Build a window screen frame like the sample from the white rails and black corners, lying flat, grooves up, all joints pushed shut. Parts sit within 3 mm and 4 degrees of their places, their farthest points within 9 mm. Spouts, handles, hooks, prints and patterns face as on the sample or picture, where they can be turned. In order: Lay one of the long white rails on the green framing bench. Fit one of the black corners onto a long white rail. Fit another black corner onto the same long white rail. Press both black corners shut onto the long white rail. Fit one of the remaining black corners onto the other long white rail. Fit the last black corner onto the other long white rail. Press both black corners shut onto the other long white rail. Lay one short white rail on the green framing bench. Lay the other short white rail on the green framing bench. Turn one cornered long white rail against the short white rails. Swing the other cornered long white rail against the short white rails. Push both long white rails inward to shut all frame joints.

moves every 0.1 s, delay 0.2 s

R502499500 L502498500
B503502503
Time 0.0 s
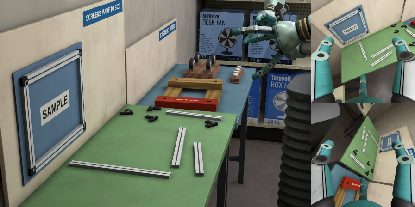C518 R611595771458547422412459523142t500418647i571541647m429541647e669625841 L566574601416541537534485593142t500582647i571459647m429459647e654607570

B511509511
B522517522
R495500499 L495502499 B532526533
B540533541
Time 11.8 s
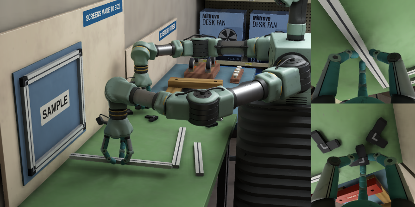C518 R483671763500600500472500596025t500479646i517510646m482510646e551611786 L468669620500600499518501598027t500525646i516489644m485488644e533614591

L520492544500474500500e494505513
L520493544500474500500m501506499e493502514
Ri492494496 L521493544500474500500e493499514
L521494545501474500500e492500516
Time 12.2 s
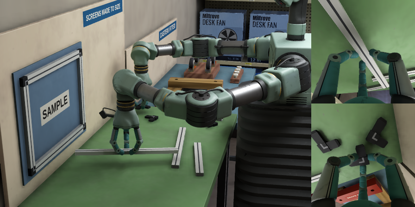C518 R483671763500600500472500596025t500479646i517510646m482510646e551611786 L474666633500600499491501600027t500525646i516489644m485489644e533616593

L521495545501475500500t500491496i498506499m502506498
L521497544500474500500
L521498544500474500500e491504522
L521499544500474500500e491505524
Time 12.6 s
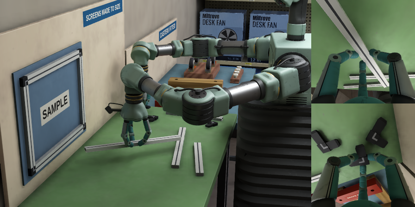C518 R483671763500600500472500596025t500479646i518510646m482510646e551611786 L480665647500600500463500593027t500525646i516489644m484489644e531615596

L521500544500475500500e491504525
L521501544500474500500e491503526
L521502543500474500500e491502527
R502498500 L520503544501474500500e491502529
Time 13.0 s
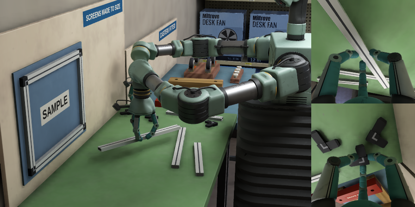C518 R483671763500600500472500596025t500479646i518510646m482510646e551611786 L487665661500600500439500579027t500526646i516489644m484489644e528617603

L520503544501474500500
L521505544500474500500t500490496i499506498m501506498e492505533
L521506542500474500500e493506533
L518508537500474500500e494504530
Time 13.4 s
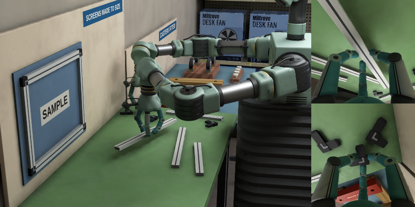C518 R483671763500600500472500596025t500479646i518510646m482510646e551611786 L493667675500600500419500558027t500526646i516489644m484489644e525618611

L514510529500476500500e497507523
L509515518500482500500e499510516
L505518508
L503517502
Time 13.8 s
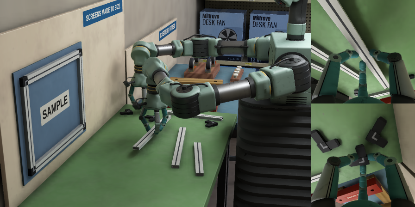C518 R483671764500600500472500596025t500479646i518510646m482510646e551611786 L498670686500600499406500534027t500526646i516489644m484489644e524619620

L502513500
L501507500i500507499m500505500
hold
hold
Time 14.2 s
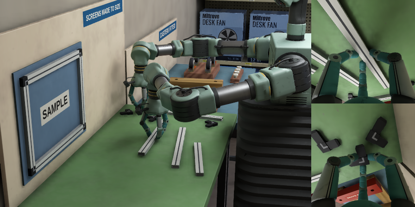C518 R483671763500600500472500596025t500479646i518510646m482510646e551611786 L499676688500600499404500528027t500526646i516489644m484489644e524623622

L501500499
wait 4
R501499499
R501499498
hold
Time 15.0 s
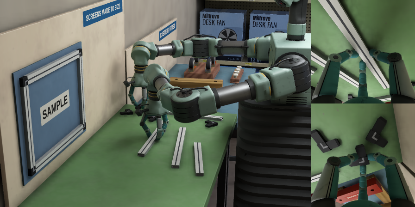C518 R484671764500600500472500596025t500479646i518510646m482510646e551611786 L499676688500600500404500528027t500525646i516489645m484489645e524623622

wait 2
Lt500491497i500507498m500506498
L500500499t500493498i499504499m500504499
Lt500498499i500502500m500502500
Lt500501500i501500500m499500500
Lt500502500i502499500m498499500
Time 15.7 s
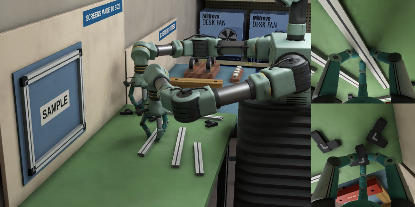C518 R483671763500600500472500596025t500479646i518510646m482510646e551611786 L499676688500600500404500528027t500525646i516489644m484489644e524623622

Lt500503500i504499500m496499500
Lt500505500i505498500m495498500
Lt500509500i511496501m489495501
Lt500510501i510496502m490496502
Lt500509501
